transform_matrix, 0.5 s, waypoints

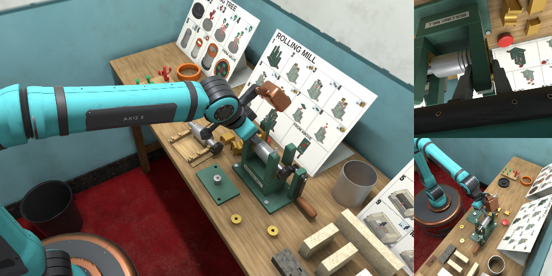R 707 -167 158, 55 -9 -83, 16 99 0, 29. Camera 226 -553 800, 43 53 -73, 77 -64 0
matrix: -0.821 0.161 0.548 0.707 0.135 0.987 -0.088 -0.167 -0.555 0.002 -0.832 0.158; gripper: 0.029

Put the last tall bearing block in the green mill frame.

matrix: -0.815 0.162 0.556 0.707 0.132 0.987 -0.093 -0.166 -0.564 -0.003 -0.826 0.158; gripper: 0.044
